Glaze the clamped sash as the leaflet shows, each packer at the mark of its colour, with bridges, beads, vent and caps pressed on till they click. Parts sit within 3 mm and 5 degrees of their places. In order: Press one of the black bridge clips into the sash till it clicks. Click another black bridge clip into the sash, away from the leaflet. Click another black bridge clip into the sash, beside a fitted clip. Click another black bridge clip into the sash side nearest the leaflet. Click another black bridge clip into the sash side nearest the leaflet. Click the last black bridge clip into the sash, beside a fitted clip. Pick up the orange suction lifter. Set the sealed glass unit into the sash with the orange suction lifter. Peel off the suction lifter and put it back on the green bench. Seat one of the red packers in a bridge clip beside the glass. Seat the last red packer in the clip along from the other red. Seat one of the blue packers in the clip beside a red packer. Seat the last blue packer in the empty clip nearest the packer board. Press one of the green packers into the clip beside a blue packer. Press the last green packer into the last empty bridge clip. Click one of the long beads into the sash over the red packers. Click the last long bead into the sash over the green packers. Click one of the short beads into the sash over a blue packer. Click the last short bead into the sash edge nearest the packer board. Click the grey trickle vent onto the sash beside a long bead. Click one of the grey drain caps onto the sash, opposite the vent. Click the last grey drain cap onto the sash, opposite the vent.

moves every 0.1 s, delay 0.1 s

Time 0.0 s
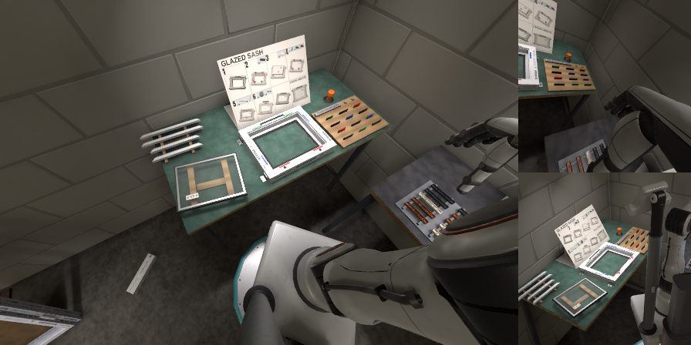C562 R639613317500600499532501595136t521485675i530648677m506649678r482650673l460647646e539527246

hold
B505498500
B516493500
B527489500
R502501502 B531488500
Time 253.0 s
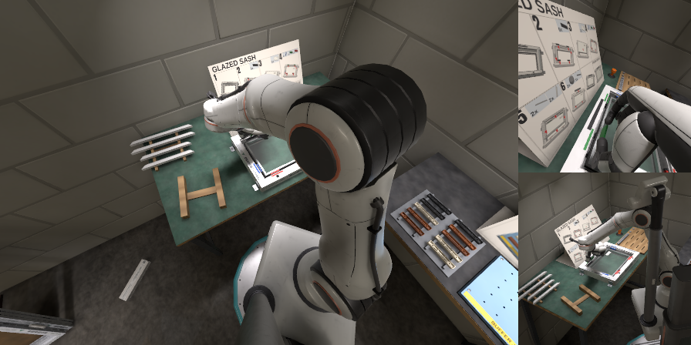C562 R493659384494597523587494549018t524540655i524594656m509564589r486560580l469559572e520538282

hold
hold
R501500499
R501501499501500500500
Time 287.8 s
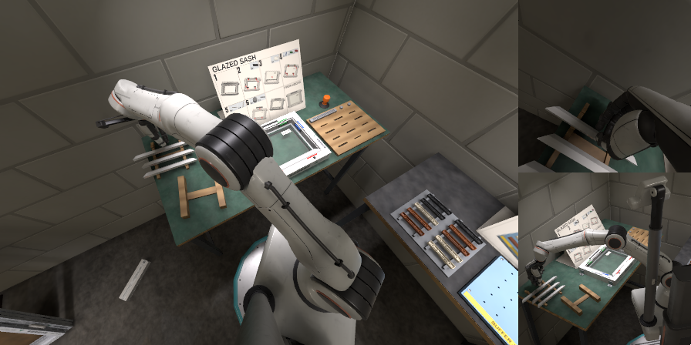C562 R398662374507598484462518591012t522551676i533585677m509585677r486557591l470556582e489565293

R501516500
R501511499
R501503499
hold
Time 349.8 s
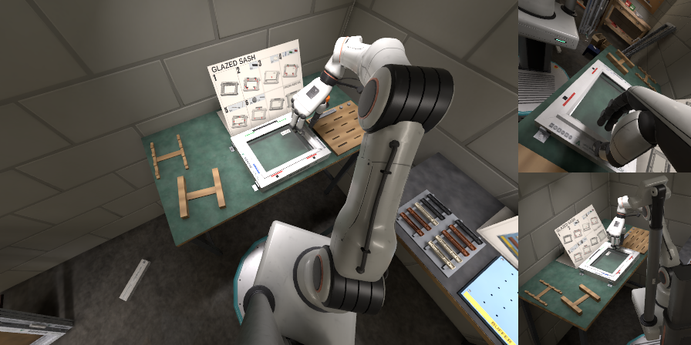C562 R551655388509599505413510451032t521540676i534593678m509593677r486558593l470556584e555553309

Ri500501500
Rt500494502i500508503m499495497
Rt500478504i497526504m498478480
Rt500459502i494538502m499471457
Rt501455497i490542496m501475444
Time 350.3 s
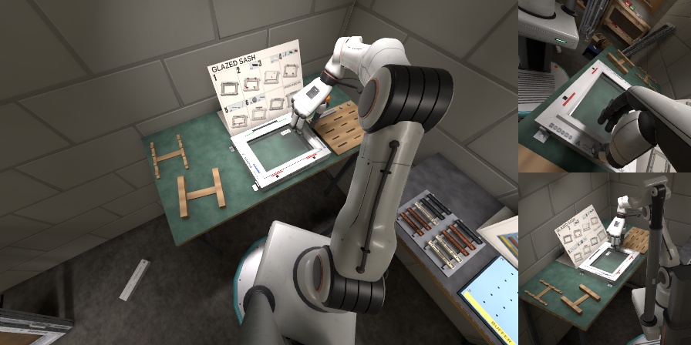C562 R551655388509599505413510451047t521526680i532611682m507578664r486557594l470556584e555553309

Rt500467495i492530494m502492453
Rt500483496i494516496m501499474
Rm500500490
Rm500500496
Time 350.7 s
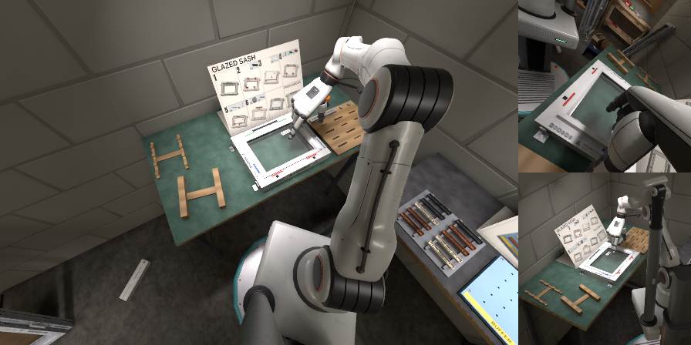C562 R551655388509599505413510451099t521485675i522649676m509562608r486557594l470556584e555553309

Rt500507501i499497501
Rt500513502i499493502
Rt500515501i500488501
Rt500512500i500489501
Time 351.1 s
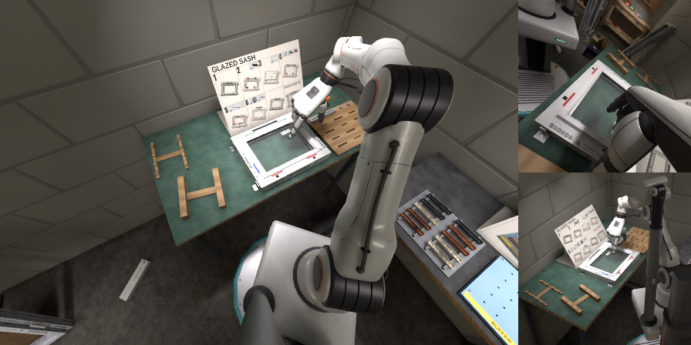C562 R551655388509599505413510451087t521494677i521643678m509562605r486557594l470556584e555553309

Rt500510500i500490500
Rt500511500i500489500
Rt500513500i500489500
Rt500511500i500490500
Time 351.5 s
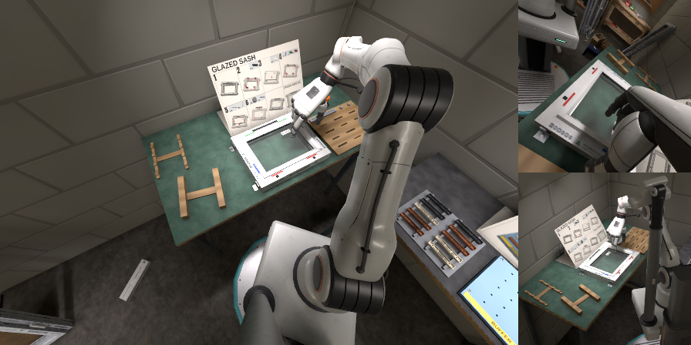C562 R551655388509599505413510451064t521509677i521627678m509562605r486557594l470556584e555553309

Rt500509499i500490499
Rt500508495i500490498
Rt500509488i500489490
Rt501509484i502487481
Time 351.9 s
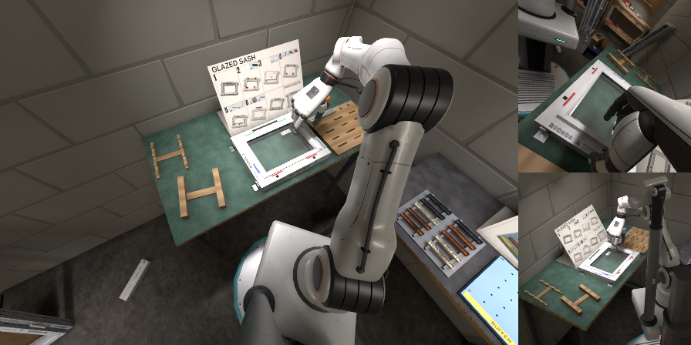C562 R551655388509599505413510451044t521522674i521613677m509562605r486557594l470556584e555553309

Rt500504490i502489481
Rt501504490i502490489
Rt502509493i501497497
Rt501506495i500496500
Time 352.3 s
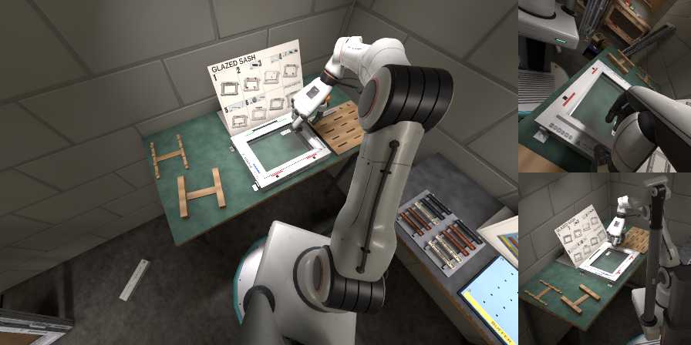C562 R551655388509599505413510451028t523530658i524598657m509562605r486557594l470556584e555553309

Ri500498500
hold
hold
Rt501503500
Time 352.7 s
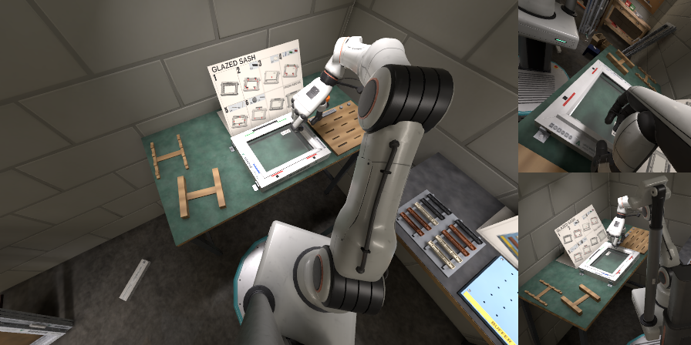C562 R551655388509599505413510451022t523535655i524596657m509562605r486557594l470556584e555553309

R500500499t501503499i501497499m500500499r500500499
R500506500501500498500i500499500m500500501r500499500
R500514500502500496500t500501500m500500501
R500517500503500495500m500500501
R499516500503500495500
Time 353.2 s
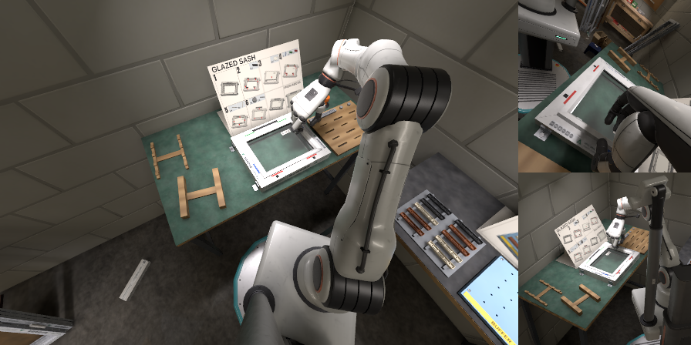C562 R551660389513599507414515451019t524538655i524595657m509562606r486557594l470556584e554553309

R499514500503500496500
R500512500
R501509499501499499500
R501507499
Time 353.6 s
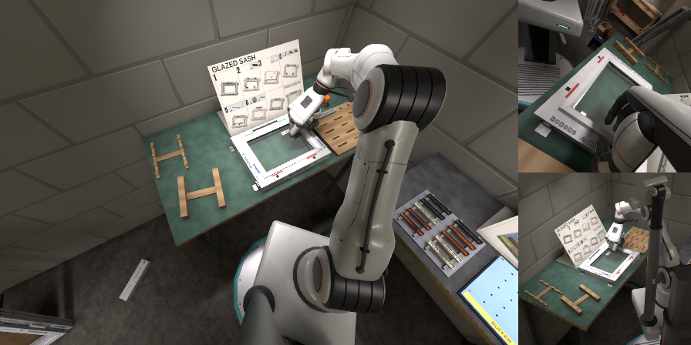C562 R551666389518598509415520452019t524538655i524595657m509562606r486557594l470556584e553553310

R500504499501500500500
hold
hold
hold
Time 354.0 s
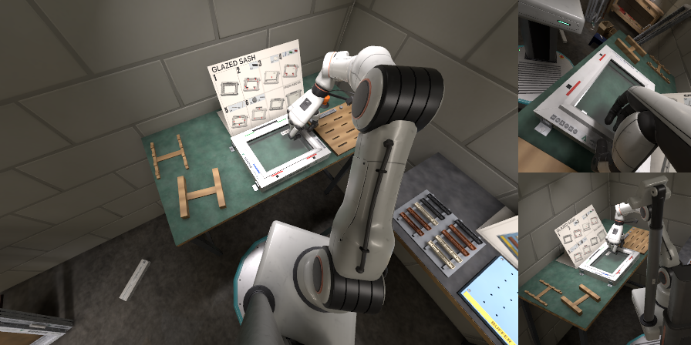C562 R551667390518598510415521452019t524538655i524595657m509562606r486557594l470556584e553553310

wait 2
Rt501506500i501494500
Rt500511500i501489500
Rt500511500i501489500
R500500498t500508500i500494499
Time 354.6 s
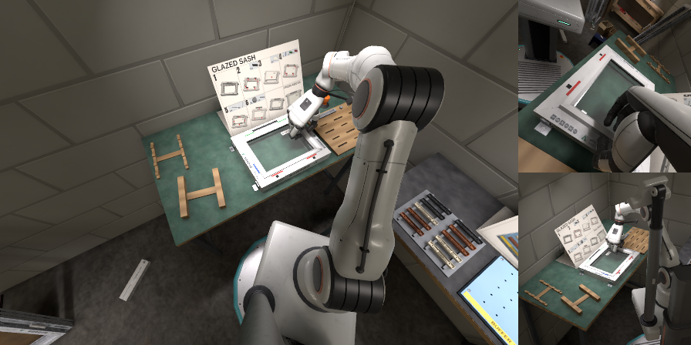C562 R551667390518598510415521452006t524546654i525586657m509562606r486557594l470556584e553553310

Rt500495500i500499499
Rt501496499i501497498m500500498r500501498l500500499
R500500498t501498499i501496498m500499495r500500496l501500496
R501499499t501504499i501493498r500500496
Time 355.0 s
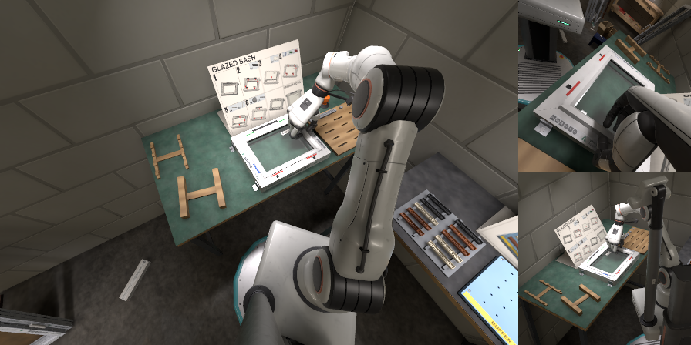C562 R550667389518598510415521452007t524544653i526583656m509562603r486557592l470556583e553553310

Rt500503500i500496500m500500495r500500496l501501496
Rt500504499i500495499m500500495r500500496l501501496
Ri501495498r500500496
Rt501504499i501494498m500500496r500501496l500501497
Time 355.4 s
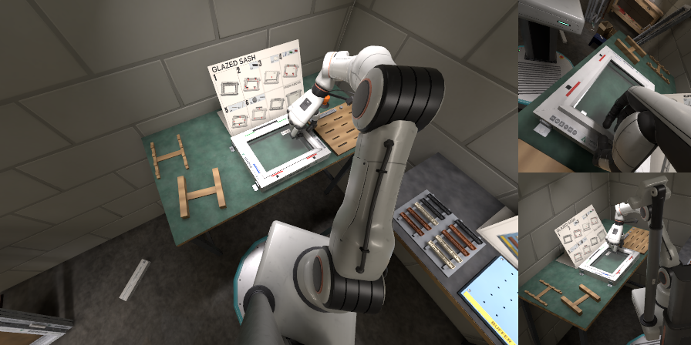C562 R550667389518598510415521452005t524545654i526583656m509561597r486557587l470557578e553553310

Rt501505499i501494497m500500496r499501496l500501497
Rm500500496r499501496l500501497
Rm500501496r499501497l500501497
Rr500501497
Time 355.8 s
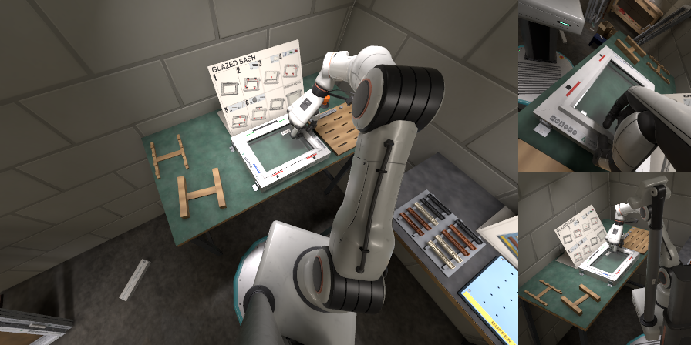C562 R550667389518598510415521452005t524545654i526583656m509562592r486558582l470558574e553553310

Rm500502498r500502498l500501498
hold
hold
R501497499m500501499r499502499
R501495499
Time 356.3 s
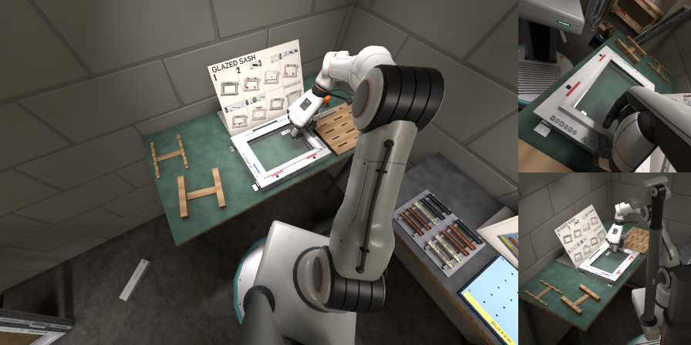C562 R550667389518598510415521452006t524545654i525583657m509564590r486560580l469559572e553553310

R501491500
R501488499t500505499i501492497
R501485499
R500484498500500501500
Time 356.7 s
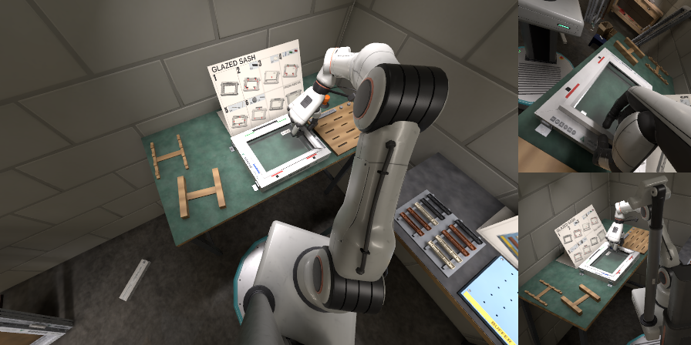C562 R551662389518598510415521452005t525546654i525582657m509564589r485561580l469559572e553552308

R494488495498500504500
R488494492496500506500
R486498491495500507500
R485499491495500508500
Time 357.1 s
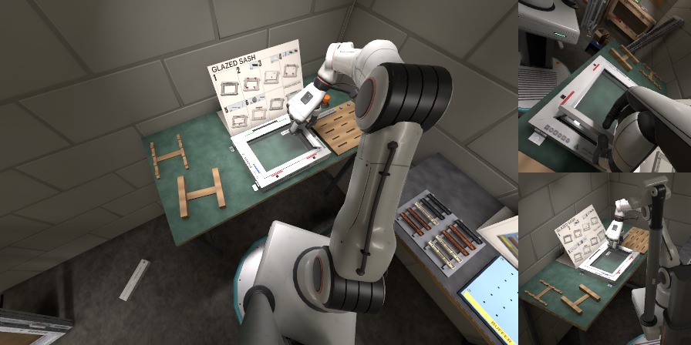C562 R546659387511599506414512451005t525546654i525582657m509564589r485561580l469559572e553552308

R486499491495500509500
R486498491495500509500
R486498490495500508500
R486499490496500508500
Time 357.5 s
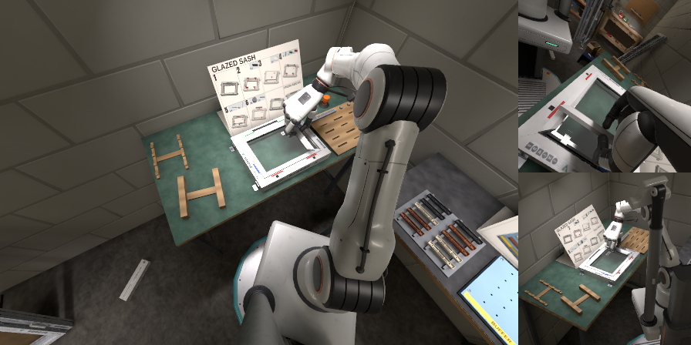C562 R538659383498600499413498450005t525546654i525582657m509564589r485561580l469559572e554553310

R485499491496500508500
R485498491495500508500
R484498491495501507500
R486499492495502506500
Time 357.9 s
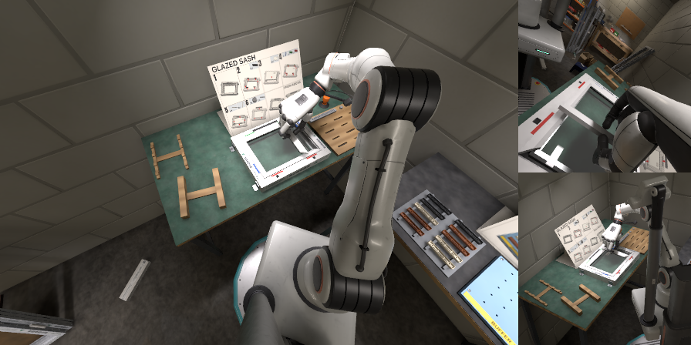C562 R531658379487599492414485451005t525546654i525582657m509564589r485561580l469559572e554555311

R491502495
R497506498
R500507498
R501506499t499504499i502492495
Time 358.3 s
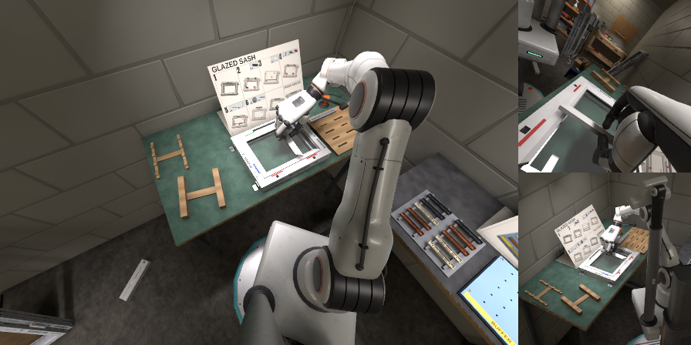C562 R528661377484598489414481453005t525546654i525582657m509564589r485561580l469559572e553556313

R501503499
hold
hold
hold
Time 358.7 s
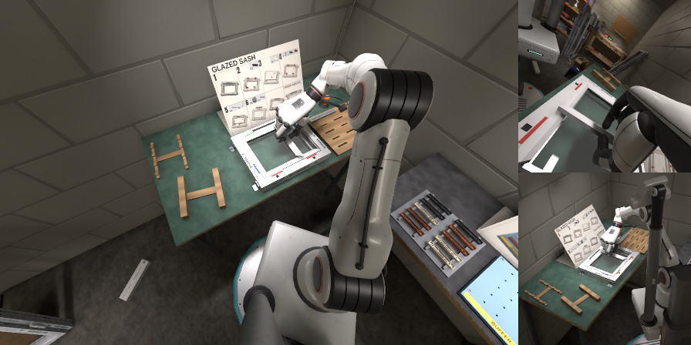C562 R528662377484598490414481453006t525546654i526582657m509564589r485561580l469559572e554557313

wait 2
R501501499
R501503499
R500503499
R500503499
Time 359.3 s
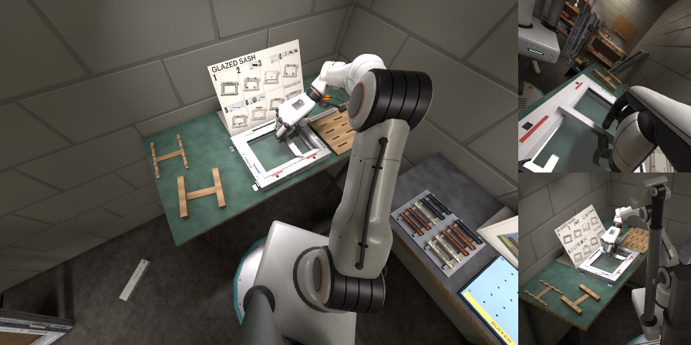C562 R528663378484598490414481453006t525546654i526582657m509564589r485561580l469559572e554557313

R500503499
R501499499
hold
hold
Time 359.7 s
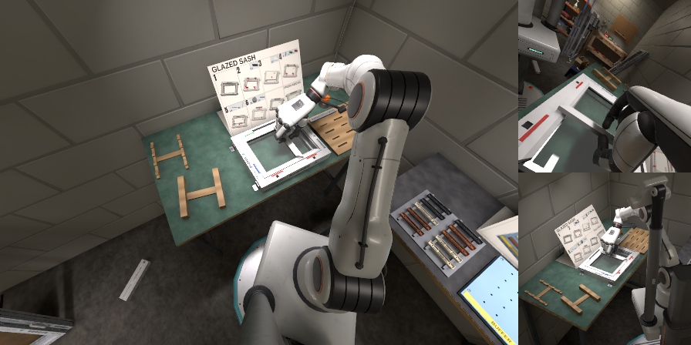C562 R528664378484598490414481453006t524546654i526582657m509564589r485561580l469559572e554557314

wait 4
Rt500502500i501496498
Rt500499500i500501500
hold
Rt500498500i500502500
Rt500498500i500502500
